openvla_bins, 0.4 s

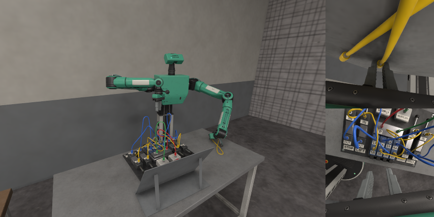R -35 5 1211, -2 98 19, -53 15 -83, 28. L 471 287 1467, -8 37 92, -100 2 -9, 13. Base. Camera 706, 1 -96 -29

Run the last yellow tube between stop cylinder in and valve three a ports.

128 128 128 128 128 128 64 129 105 124 128 128 128 0 128 128 128
